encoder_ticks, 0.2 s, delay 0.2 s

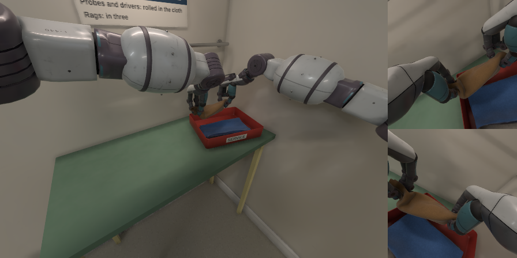R joints 123 60 -77 83 87 -56 7, 909 -389 134, 8 12 -99, 95 29 11, 3, tips 21 42 152, 24 76 154, 9 56 78. L joints 146 2 -107 81 67 -74 98, 856 -225 138, 13 -6 -99, -97 -20 -11, 4, tips 22 -46 153, 29 -70 154, 5 -71 154. Torso joints 268. Base. Head -17 33. Camera 267 -26 437, 80 -25 -54, -29 -96 0
3451,2726,1171,2993,3041,1409,2132,3,21,42,152,24,76,154,9,56,78,3709,2070,829,2971,2810,1204,3169,4,22,-46,153,29,-70,154,5,-71,154,268,0,0,2048,1854,2423

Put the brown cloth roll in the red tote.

3457,2731,1157,2971,2989,1424,2200,0,23,51,150,26,66,151,9,56,78,3685,2042,831,2889,2796,1283,3073,0,23,-57,150,29,-63,152,6,-67,152,268,0,0,2048,1854,2423
